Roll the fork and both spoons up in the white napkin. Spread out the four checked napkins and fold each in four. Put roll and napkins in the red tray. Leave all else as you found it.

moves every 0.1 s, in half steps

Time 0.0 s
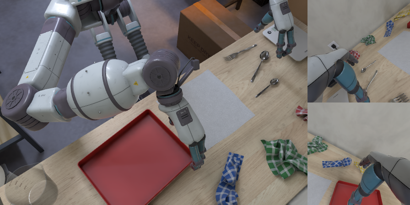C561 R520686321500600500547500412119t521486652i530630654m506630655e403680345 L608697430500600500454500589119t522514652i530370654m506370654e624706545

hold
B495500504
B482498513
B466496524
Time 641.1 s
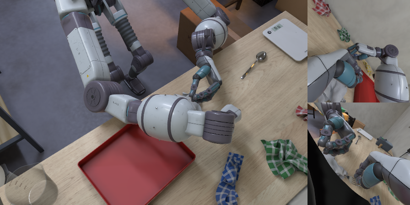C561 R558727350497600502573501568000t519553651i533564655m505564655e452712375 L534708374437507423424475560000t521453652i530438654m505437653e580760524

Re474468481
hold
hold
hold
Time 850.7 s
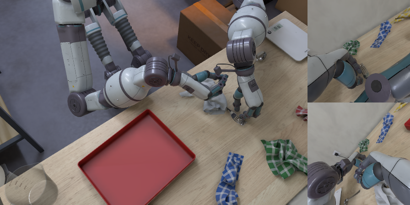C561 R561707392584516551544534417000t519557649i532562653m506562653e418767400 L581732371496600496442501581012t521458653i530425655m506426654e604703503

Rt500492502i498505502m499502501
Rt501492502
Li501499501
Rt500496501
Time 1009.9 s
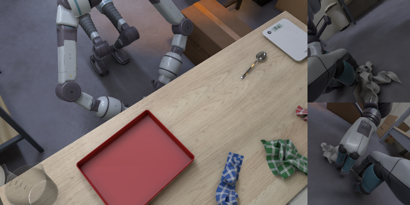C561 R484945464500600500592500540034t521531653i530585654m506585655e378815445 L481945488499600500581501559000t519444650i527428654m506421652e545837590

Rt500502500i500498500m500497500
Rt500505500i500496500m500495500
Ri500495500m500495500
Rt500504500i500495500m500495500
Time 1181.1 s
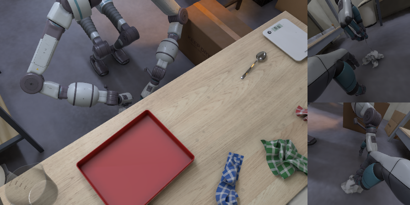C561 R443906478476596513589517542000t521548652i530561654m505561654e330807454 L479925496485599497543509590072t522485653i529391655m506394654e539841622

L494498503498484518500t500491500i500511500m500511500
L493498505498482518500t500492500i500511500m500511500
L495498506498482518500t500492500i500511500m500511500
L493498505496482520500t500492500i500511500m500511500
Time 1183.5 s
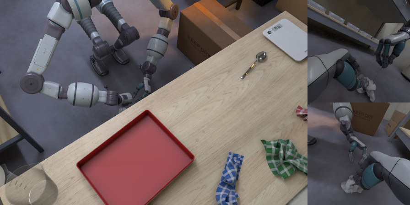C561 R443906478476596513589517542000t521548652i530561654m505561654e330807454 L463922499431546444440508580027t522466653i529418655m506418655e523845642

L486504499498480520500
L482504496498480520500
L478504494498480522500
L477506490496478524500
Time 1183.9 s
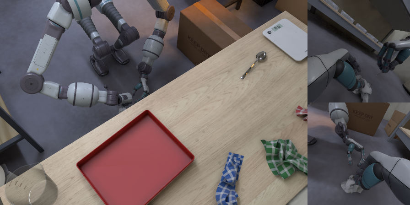C561 R443906478476596513589517542000t521548652i530561654m505561654e330807454 L460922497433536435430500571027t522466653i529418655m506418655e516849642

L471508489498476524500
L467508487498476524500
L465508485498476524500e443524489
L465508483498478522500e445522485
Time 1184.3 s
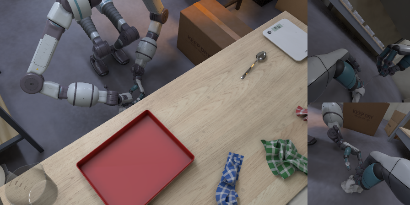C561 R443906478476596513589517542000t521548652i530561654m505561654e330807454 L454923494440523423420488559027t522466653i529418655m506418655e505854641

L467510483498478522500
L469508485498480520500
L471508485498482518500
L473506487498486516500
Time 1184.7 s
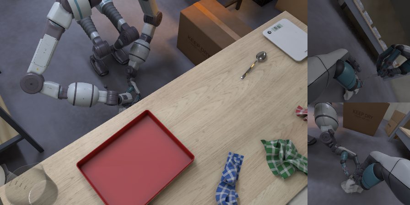C561 R443906478476596513589517542000t521548652i530561654m505561654e330807454 L447925490450513415415475546027t522466653i529418655m506418655e494858638

L479504490499488512500
L487502493499492508500
hold
hold
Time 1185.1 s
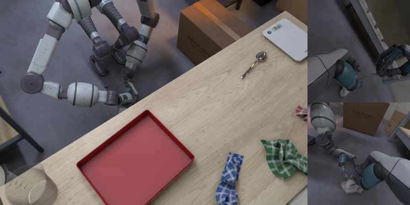C561 R443906478476596513589517542000t521548652i530561654m505561654e330807454 L445925489453510412414471543027t522466653i529418655m506418655e488859636

hold
hold
hold
hold
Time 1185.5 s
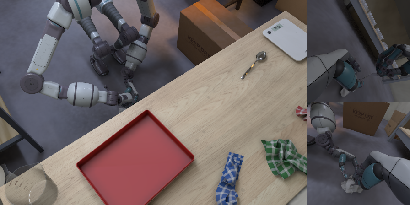C561 R443906478476596513589517542000t521548652i530561654m505561654e330807454 L445925489453510412414471543027t522466653i529418655m506418655e488859636

hold
hold
hold
L496502496t500498500i501501500m500501500
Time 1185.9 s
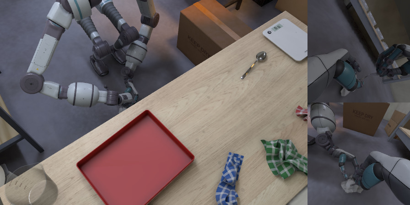C561 R443906478476596513589517542000t521548652i530561654m505561654e330807454 L445925489453510412414471543027t522466653i529418655m506418655e488859636

L495502489t500495500i501505500m500505500
L494502483t500492498i500505499m500503499e500506482
L492502479t500499500i500501500m500501500e504506476
L490502475t500499500i500501500m499500500e498506474
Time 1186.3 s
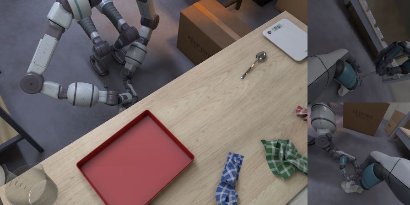C561 R443906478476596513589517542000t521548652i530561654m505561654e330807454 L443925485453510412414471543019t522461653i530422654m506421654e488860633

L490502475t501491498i500506499m500504499e492506477
L492504479t500501500i500501500m500501500e490506481
L492504479t500498500i500501500m500501500e490506483
L494502483t499505501i500497501e491504485
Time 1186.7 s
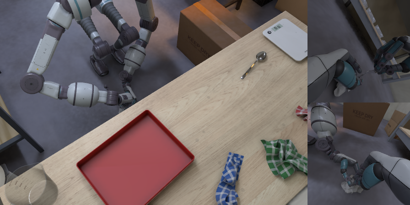C561 R443906478476596513589517542000t521548652i530561654m505561654e330807454 L441926480453510412414471543014t522458653i530424654m506423654e486861628

L495502487e493504489
Le496502496
hold
L500500500
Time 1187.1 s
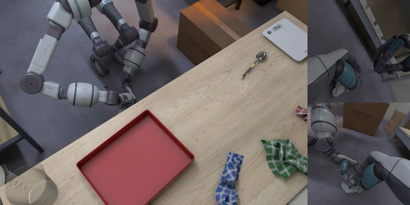C561 R443906478476596513589517542000t521548652i530561654m505561654e330807454 L441926479453510412414471543018t521461653i530423655m506423654e485862627

hold
hold
hold
hold
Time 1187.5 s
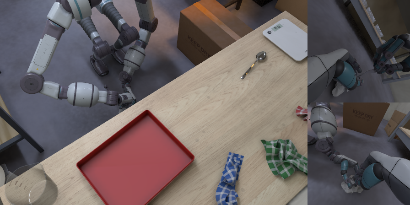C561 R443906478476596513589517542000t521548652i530561654m505561654e330807454 L441926479453510412414471543018t521461653i530423655m506423654e485862627

hold
hold
hold
hold
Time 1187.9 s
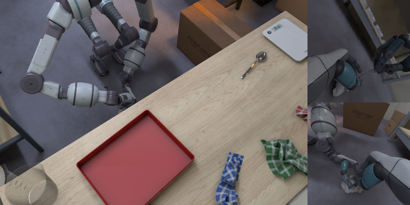C561 R443906478476596513589517542000t521548652i530561654m505561654e330807454 L441926479453510412414471543018t521461653i530423655m506423654e485862627

hold
hold
hold
hold
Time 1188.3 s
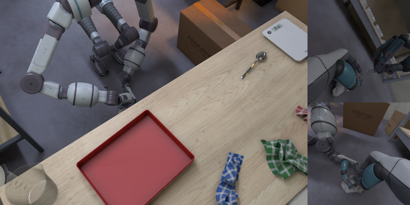C561 R443906478476596513589517542000t521548652i530561654m505561654e330807454 L441926479453510412414471543018t521461653i530423655m506423654e485862627

hold
hold
hold
hold
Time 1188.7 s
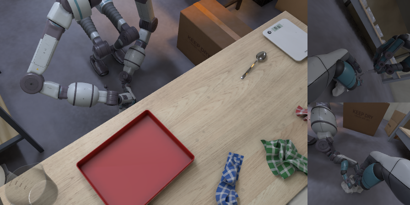C561 R443906478476596513589517542000t521548652i530561654m505561654e330807454 L441926479453510412414471543018t521461653i530423655m506423654e485862627

hold
hold
hold
hold
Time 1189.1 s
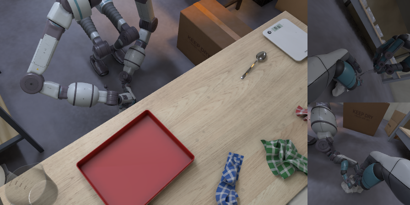C561 R443906478476596513589517542000t521548652i530561654m505561654e330807454 L441926479453510412414471543018t521461653i530423655m506423654e485862627

hold
hold
hold
hold
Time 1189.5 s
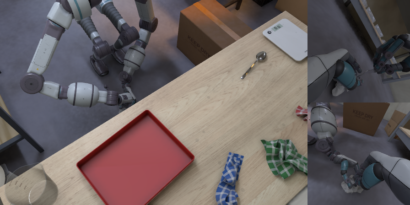C561 R443906478476596513589517542000t521548652i530561654m505561654e330807454 L441926479453510412414471543018t521461653i530423655m506423654e485862627

hold
hold
hold
hold
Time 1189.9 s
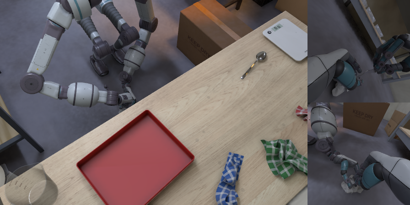C561 R443906478476596513589517542000t521548652i530561654m505561654e330807454 L441926479453510412414471543018t521461653i530423655m506423654e485862627

hold
hold
hold
hold
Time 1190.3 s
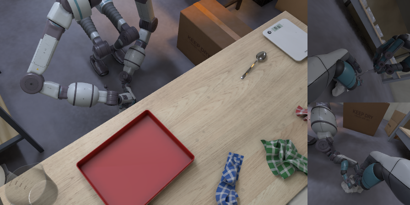C561 R443906478476596513589517542000t521548652i530561654m505561654e330807454 L441926479453510412414471543018t521461653i530423655m506423654e485862627

hold
hold
hold
hold
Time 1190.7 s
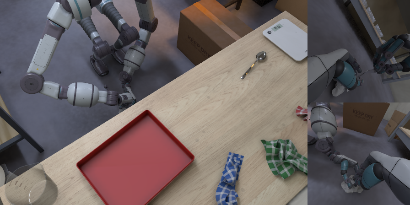C561 R443906478476596513589517542000t521548652i530561654m505561654e330807454 L441926479453510412414471543018t521461653i530423655m506423654e485862627

hold
hold
hold
hold
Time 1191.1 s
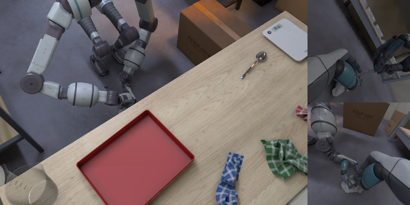C561 R443906478476596513589517542000t521548652i530561654m505561654e330807454 L441926479453510412414471543018t521461653i530423655m506423654e485862627

hold
Lt500499500i500502500m500501500
Lt500496500i500505500m500504500
Li500505500
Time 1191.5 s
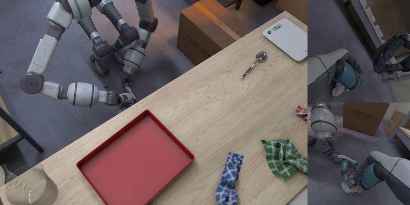C561 R443906478476596513589517542000t521548652i530561654m505561654e330807454 L441926479453510412414471543013t521459653i530426655m506425654e485862627

Lt500496500i500506500m500504500
Lt500497500i500506500m500504500
Lt500497500i500506499m500504500
Lt500497500i500505499m500504500
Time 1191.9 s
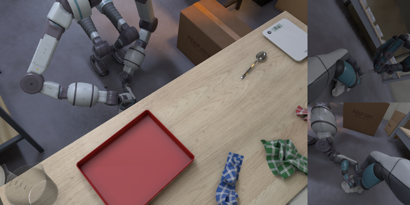C561 R443906478476596513589517542000t521548652i530561654m505561654e330807454 L441926479453510412414471543003t522455653i530433654m506430654e485862627

Lt500496500i500503500m500504500
Lt500501500i500499500m500504500
Lt500494498i500504498m500501499
Lt502482493i499512494m500504497
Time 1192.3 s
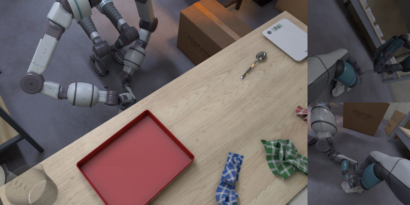C561 R443906478476596513589517542000t521548652i530561654m505561654e330807454 L441926479453510412414471543000t522454653i530434654m506433654e485862627

Lt503470488i499519492m501507496
Lt504469487i499521491m501509496
hold
Li499521490
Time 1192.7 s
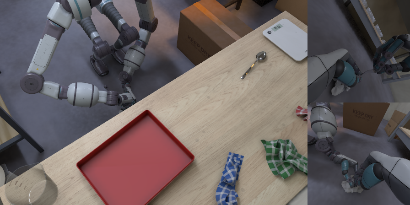C561 R443906478476596513589517542000t521548652i530561654m505561654e330807454 L441926479453510412414471543000t521452652i526435654m506434653e485862627

hold
hold
hold
hold
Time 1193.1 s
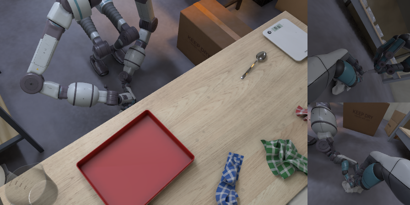C561 R443906478476596513589517542000t521548652i530561654m505561654e330807454 L441926479453510412414471543000t523452653i535435654m506434654e485862627

hold
hold
hold
Rt501507498i500495498m500498499
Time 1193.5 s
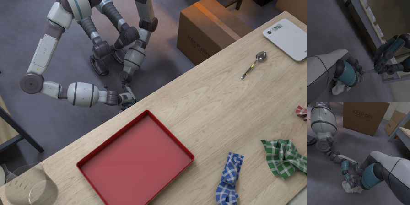C561 R443906478476596513589517542000t521548652i530561654m505561654e330807454 L441926479453510412414471543000t523452653i535435654m506434654e485862627

Rt500502500i500499500m500499500
Rt500499500i500501500m500501500
hold
Rt500499500i500501500m500502500
